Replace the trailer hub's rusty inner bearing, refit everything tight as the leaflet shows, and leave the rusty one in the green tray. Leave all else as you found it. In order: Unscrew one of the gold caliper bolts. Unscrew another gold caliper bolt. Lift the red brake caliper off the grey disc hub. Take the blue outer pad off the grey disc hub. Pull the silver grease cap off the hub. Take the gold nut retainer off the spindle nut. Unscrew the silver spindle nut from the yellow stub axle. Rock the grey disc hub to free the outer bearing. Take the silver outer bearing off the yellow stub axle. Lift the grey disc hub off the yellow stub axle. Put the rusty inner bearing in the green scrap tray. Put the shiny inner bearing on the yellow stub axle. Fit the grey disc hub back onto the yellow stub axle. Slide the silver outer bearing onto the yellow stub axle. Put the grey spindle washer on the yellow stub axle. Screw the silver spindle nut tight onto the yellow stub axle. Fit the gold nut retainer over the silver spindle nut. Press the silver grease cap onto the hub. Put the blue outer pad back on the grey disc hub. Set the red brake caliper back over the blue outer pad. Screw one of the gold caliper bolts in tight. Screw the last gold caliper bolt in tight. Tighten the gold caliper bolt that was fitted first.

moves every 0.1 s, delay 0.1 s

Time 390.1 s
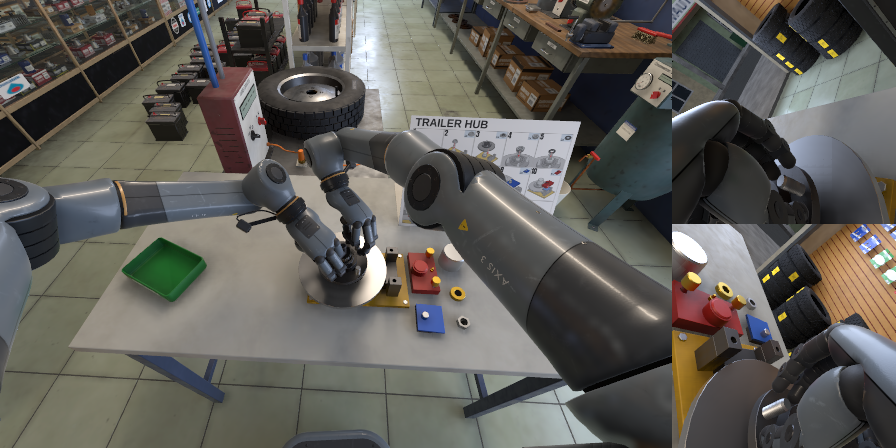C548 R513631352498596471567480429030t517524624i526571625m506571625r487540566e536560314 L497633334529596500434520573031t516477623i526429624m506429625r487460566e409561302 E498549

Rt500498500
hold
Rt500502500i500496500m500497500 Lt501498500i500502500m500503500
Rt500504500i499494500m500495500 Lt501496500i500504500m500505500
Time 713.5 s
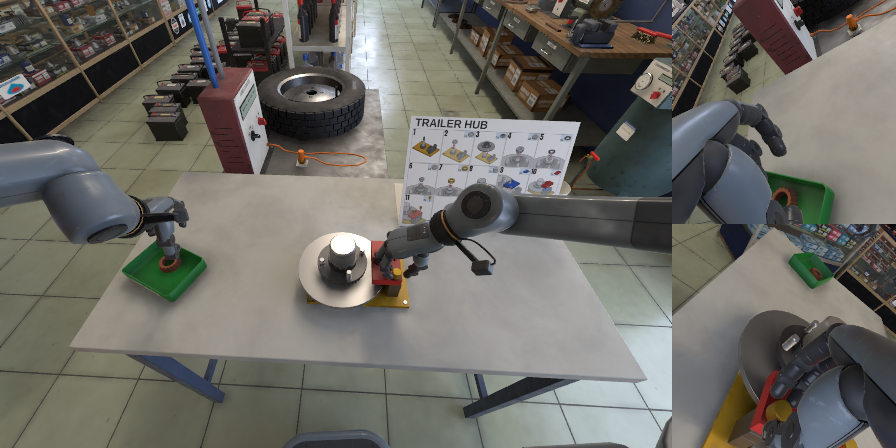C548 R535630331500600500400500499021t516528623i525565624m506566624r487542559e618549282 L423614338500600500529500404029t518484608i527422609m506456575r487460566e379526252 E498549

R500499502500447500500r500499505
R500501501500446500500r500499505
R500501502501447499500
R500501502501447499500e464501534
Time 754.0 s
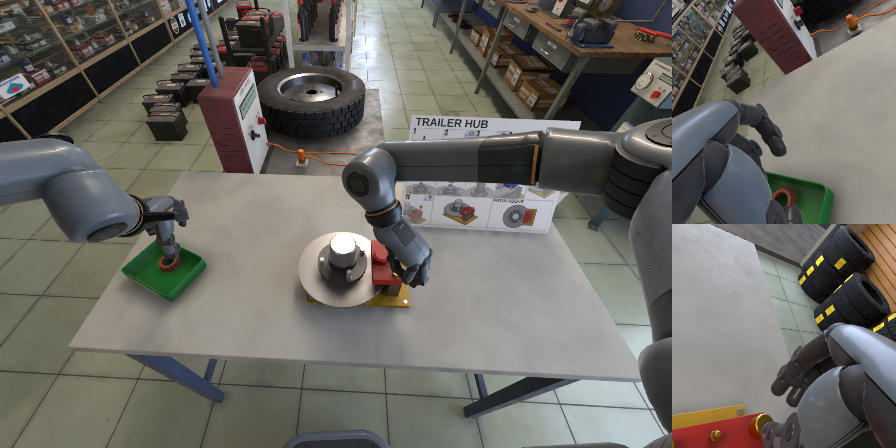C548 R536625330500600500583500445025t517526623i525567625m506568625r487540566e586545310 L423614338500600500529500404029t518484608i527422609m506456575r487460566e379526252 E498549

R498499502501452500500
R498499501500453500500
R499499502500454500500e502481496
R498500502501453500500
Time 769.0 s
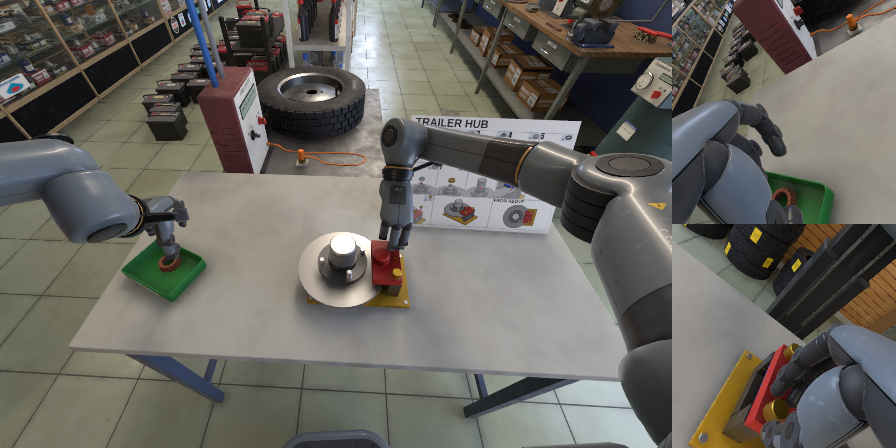C548 R536628352498600500510500400023t517527624i525566625m506566625r487541567e581558312 L423614338500600500529500404029t518484608i527422609m506456575r487460566e380526252 E498549

R499499500501445499500
R499499500501445499500
R499500500501445499500
R499500500501445499500
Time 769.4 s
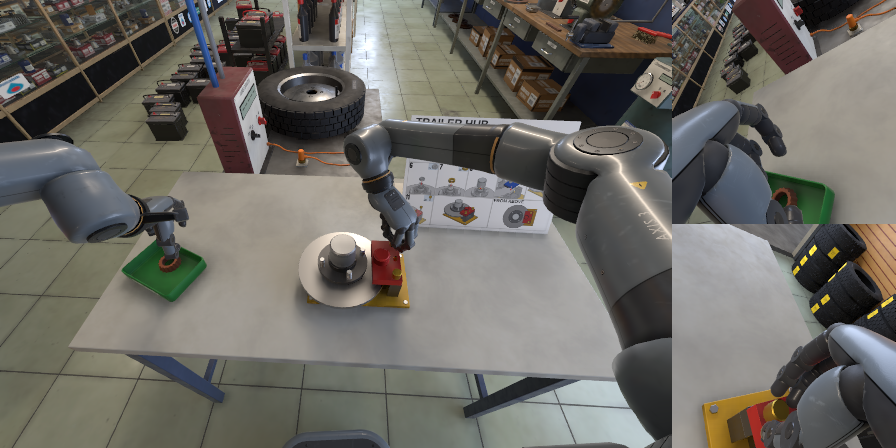C548 R535628353499600500580500440023t517527624i525566625m506566625r487541567e576551314 L423614338500600500529500404029t518484608i527422609m506456575r487460566e380526252 E498549

R500499500501446500500
R501499499501446500500
R500499498501445500500e516474492
R500499498501446500500
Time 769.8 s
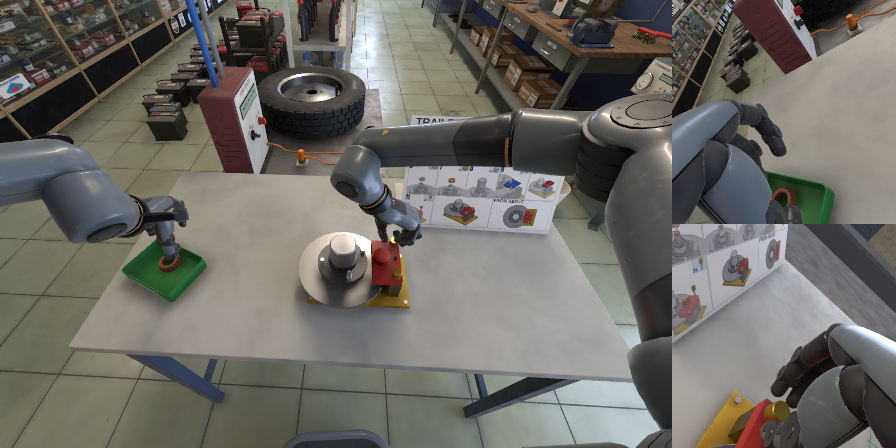C548 R535628353500600500598500519023t517527624i525566625m506566625r487541567e581541312 L423614338500600500529500404029t518484608i527422609m506456575r487460566e380526252 E498549

R500499498500447500500
R500500498500446501500
R500499499501446501500
R501500498501446501500
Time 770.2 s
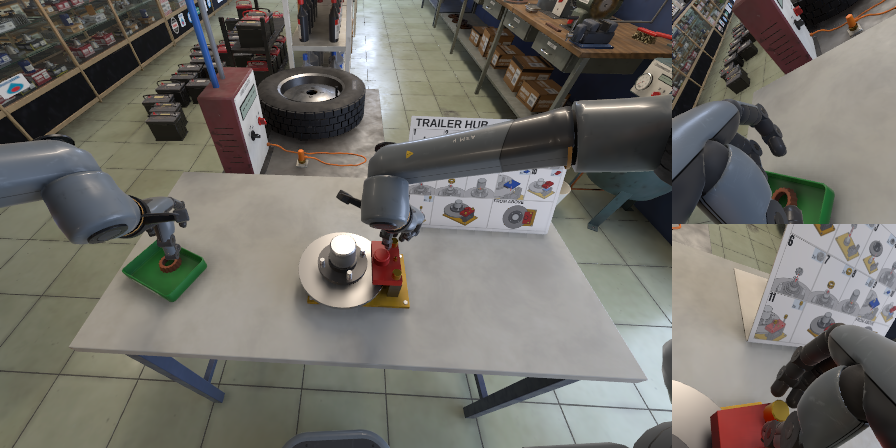C548 R535628353500600500552500585023t517527624i525566625m506566625r487541567e594534304 L423614338500600500529500404029t518484608i527422609m506456575r487460566e380526252 E498549

R501502498500447501500
R501503499500449501500e527492474
R502504500500453501500e517490480
R501502501501463502500t500505500i499494500m500495500e509490487
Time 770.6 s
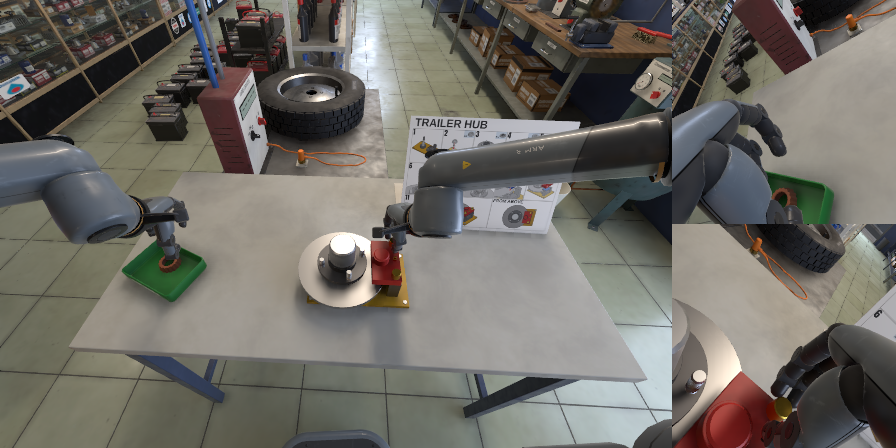C548 R536630352501600499477501597023t517527624i525566625m506566625r487541567e605529293 L423614338500600500529500404029t518484608i527422609m506456575r487460566e379526252 E498549

R501500502501480502500
R501499502500493501500t500505500i499494500m500499500
Rt500505500i500499499
Rt500503499i500496499m500497499
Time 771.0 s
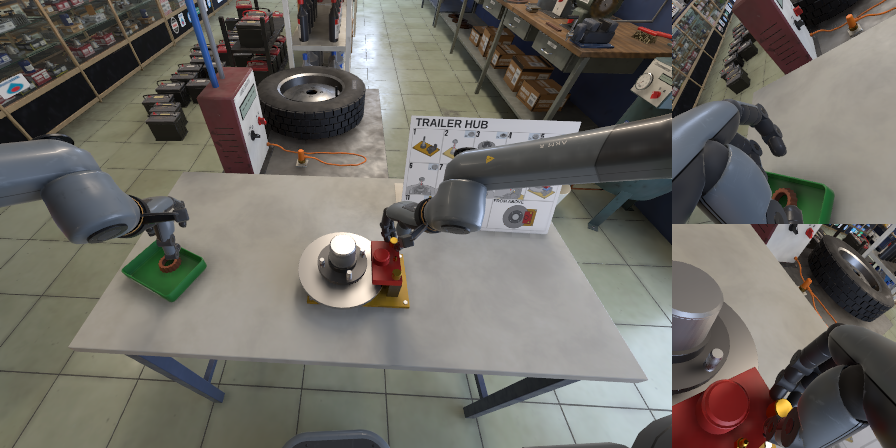C548 R536630352500600500459500591015t517532624i525562625m506564625r487541567e606528292 L423614338500600500529500404029t518484608i527422609m506456575r487460566e380526252 E498549

Rt501512496i499492497m500492497r500500498
Rt502518494i499488497m500489496r500500497
Ri499489496r500500497
R500500499500503500500t502518494r500500497
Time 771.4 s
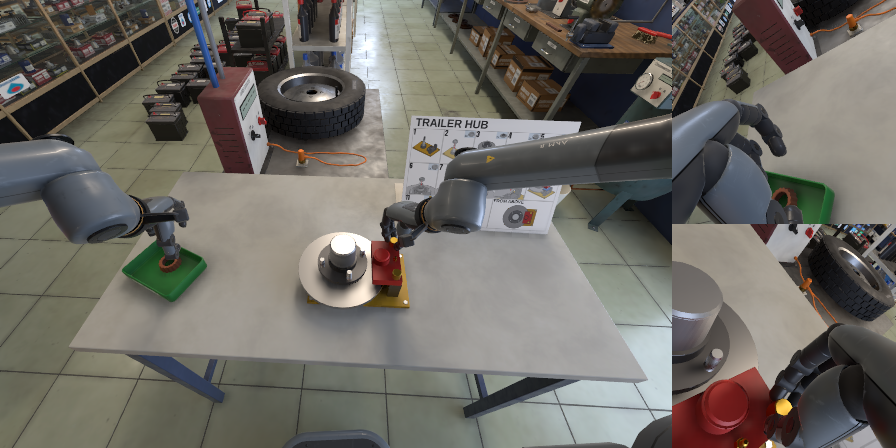C548 R536630352500600500459500591011t517533623i525560625m506561624r487541564e606528292 L423614338500600500529500404029t518484608i527422609m506456575r487460566e380526252 E498549

R500501499499519500500r500500497e502511503
R500501500499538499500t502517494i499490497m500492497r500500497
R500501500500549499500t502519493i499489496m500491496r500500497
R500501500500553499500t502521492i499487496m500490496
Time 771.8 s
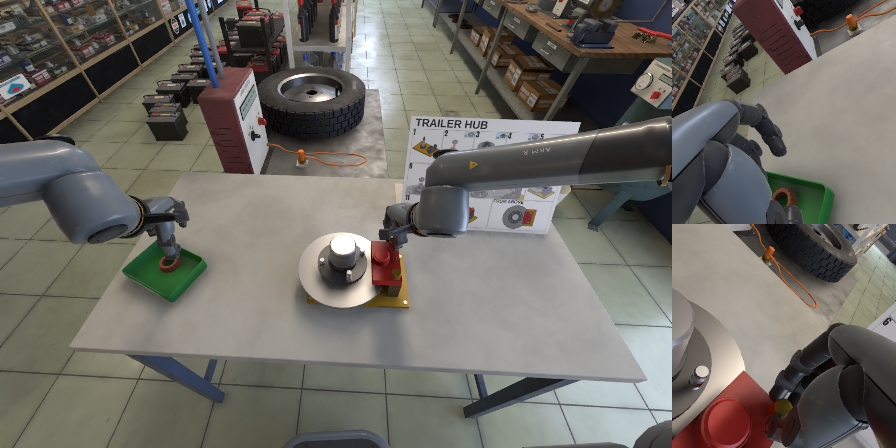C548 R535630353500600500506500600011t517534623i525560625m506561624r487541560e603533297 L423614338500600500529500404029t518484608i527422609m506456575r487460566e379526252 E498549

R500501501499555499500t503524490i499486495m500488495r500501497
R501502501499555499500
R501502501499555499500r500501498e464514524
R501502500499555499500r500501499
